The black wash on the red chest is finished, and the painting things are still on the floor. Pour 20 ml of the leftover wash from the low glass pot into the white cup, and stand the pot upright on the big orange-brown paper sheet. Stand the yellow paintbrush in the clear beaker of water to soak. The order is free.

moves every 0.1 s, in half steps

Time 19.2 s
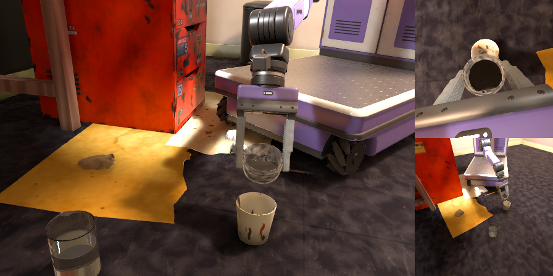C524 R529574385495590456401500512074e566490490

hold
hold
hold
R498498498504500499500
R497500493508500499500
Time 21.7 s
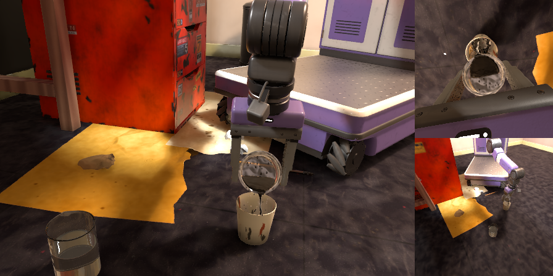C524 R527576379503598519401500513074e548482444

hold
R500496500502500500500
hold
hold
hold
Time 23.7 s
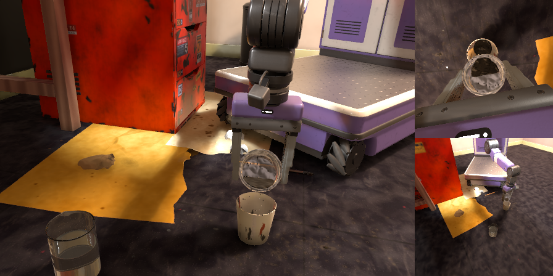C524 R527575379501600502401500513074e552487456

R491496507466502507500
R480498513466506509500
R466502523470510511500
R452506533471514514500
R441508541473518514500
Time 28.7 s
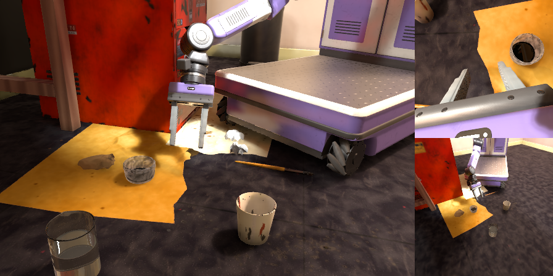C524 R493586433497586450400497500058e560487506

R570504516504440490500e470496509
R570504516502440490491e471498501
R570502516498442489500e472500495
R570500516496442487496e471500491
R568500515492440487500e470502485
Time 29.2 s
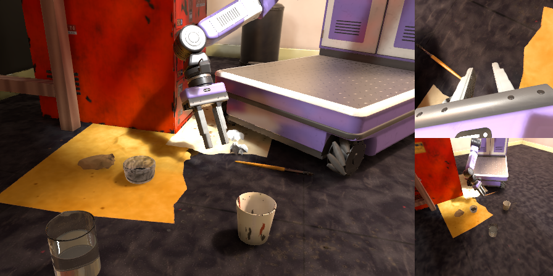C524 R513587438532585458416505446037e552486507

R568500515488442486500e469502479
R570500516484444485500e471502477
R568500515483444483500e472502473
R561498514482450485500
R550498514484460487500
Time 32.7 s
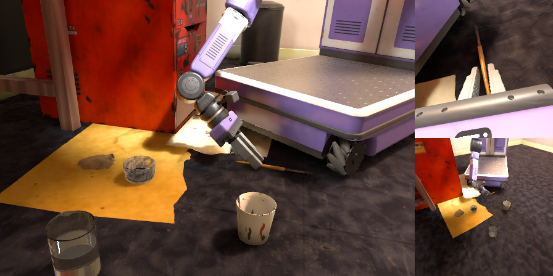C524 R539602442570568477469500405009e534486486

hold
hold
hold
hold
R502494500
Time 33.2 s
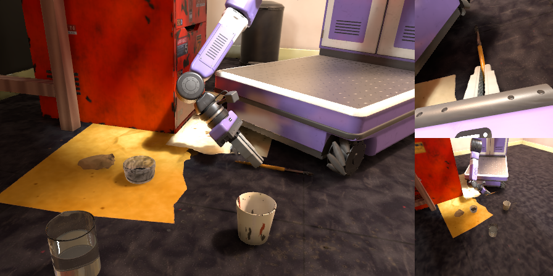C524 R539602442570568477469500405007e534486486

R500486498
R495472493500500502500e526504525
R487460492497500504500e529502535
R478452484494500509500e522498548
R466444472490500514500e517496556
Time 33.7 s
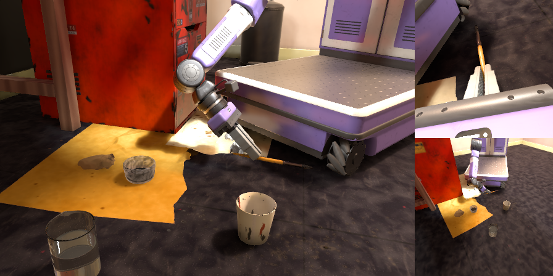C524 R536594440566571476469497405007e540487494

R454438458485500520500e516496551
R440438446479500527500e511494542
R430440436478500535500e509492532
R424444433478500537500e506494523
R422446432477500539500e504498515
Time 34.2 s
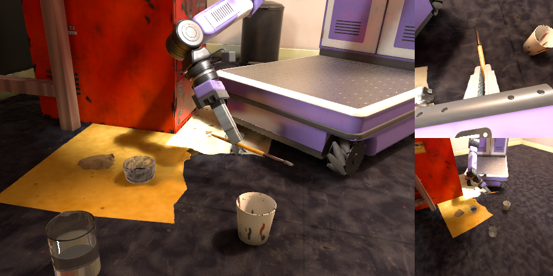C524 R520578424545581462474472408007e543485505

R420448432479500541500e505498507
R420448432481500541500e502500498
R418450430483500544500e501502492
R416452429486500546500e503506484
R416452429486500546500e504508474
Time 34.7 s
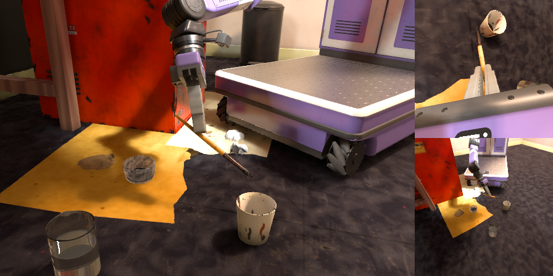C524 R498564405512585448491449415007e543486503

R414456431488500547500e506508466
R412458431490500547500e507510455
R412460429494500550500e513512443
R412462429495502552500
R412462429496502550500
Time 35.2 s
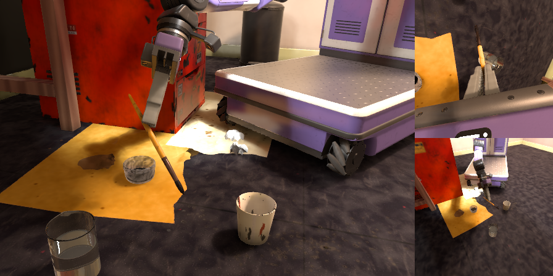C524 R474553385476577441517443420007e547489489

R416468433498502548500
R423476439501504545500e559496364
R428480446503506541500
R439480453504504535500
R459486465502502525500
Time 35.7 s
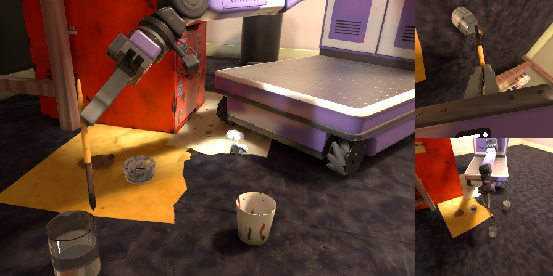C524 R454545369447561441536454419007e558487457

R477492480500502514500
R491498492501502506500
hold
R502500498500500500500
hold
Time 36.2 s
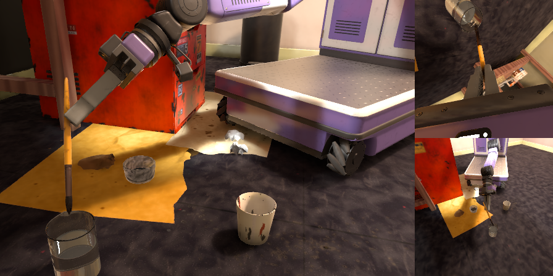C524 R450545366442557442538457419007e558486453

R502500500
R500506500
R501518496
R501534492
R501548492
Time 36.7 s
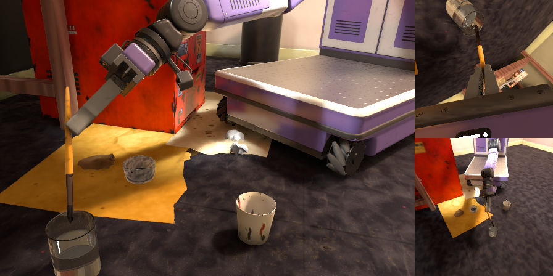C524 R451549365442557442538456419007e557486451

R502562488498498500500
R501568484
R500564486
R502554488
R501542492
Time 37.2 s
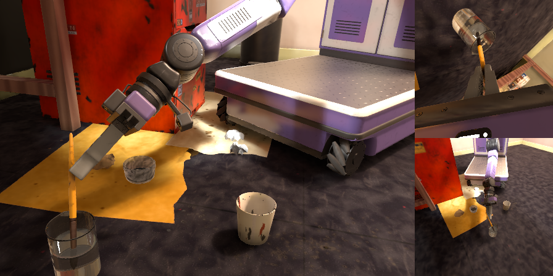C524 R451567361442557441539456419007e547483446

R501528496
R500516498
R502508498
hold
hold
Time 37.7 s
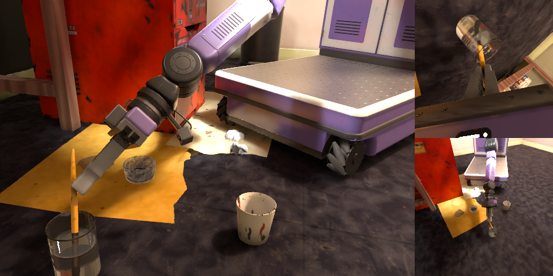C524 R451572360443557441539456419007e542482446

hold
hold
R500496500
hold
hold
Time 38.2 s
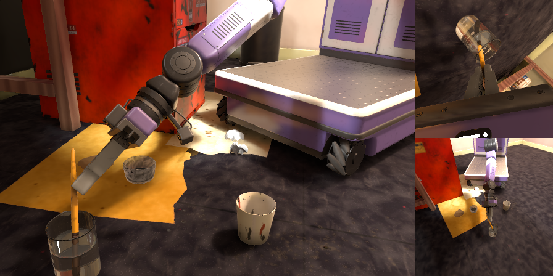C524 R451572360443557441539456419007e542482446

R500496500500500500526
hold
hold
hold
R500498500500500500505
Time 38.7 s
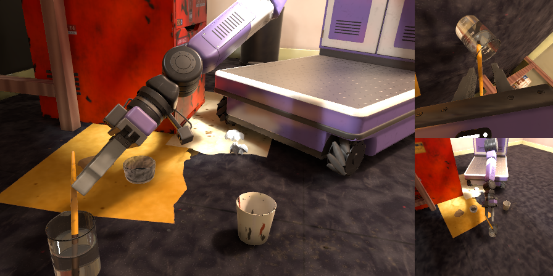C524 R451571360443557441539456419033e542482446

R504492503
R509486508500500500515
R520478515
R526464525
R529454531500500500526e557524560
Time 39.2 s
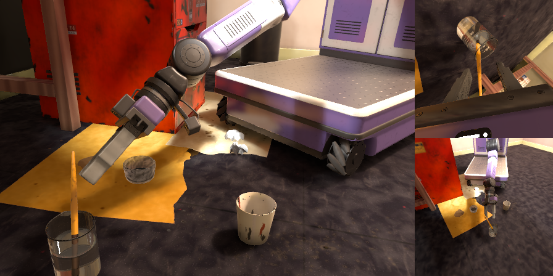C524 R455567364443557441539456419053e552485450

R529444533e539526585
R531436532500500500529e515522604
R530430527
R527434523498500500511
R520450515
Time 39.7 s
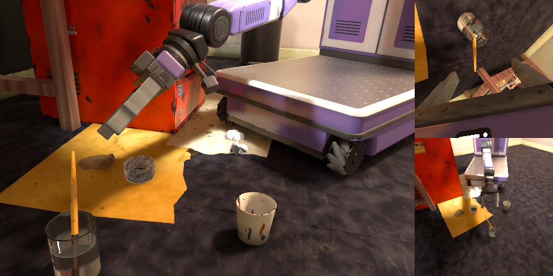C524 R463550372443557442539456419110e554490477

R513470510
R507486505
hold
hold
hold
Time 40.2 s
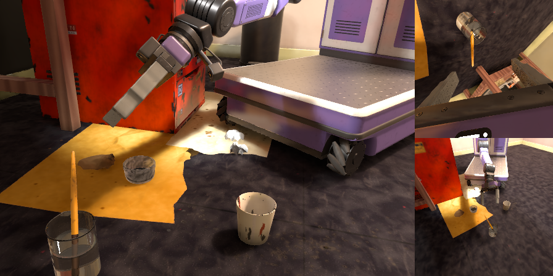C524 R464546374443557441539456419110e551490482

hold
hold
hold
hold
hold
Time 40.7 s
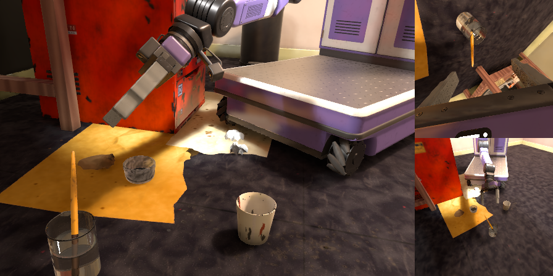C524 R464546374443557441539456419110e551490482

hold
hold
hold
hold
hold
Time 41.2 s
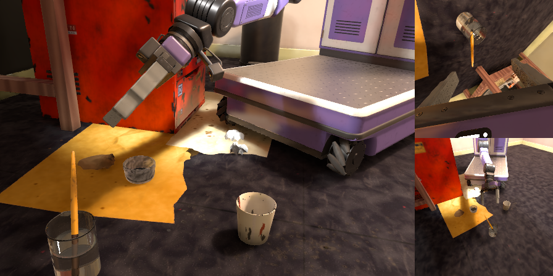C524 R464546374443557441539456419110e551490482

hold
hold
hold
hold
hold
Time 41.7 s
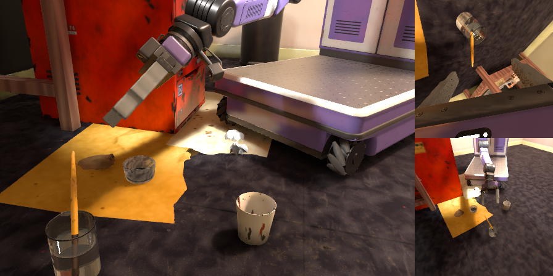C524 R464546374443557441539456419110e551490482

done
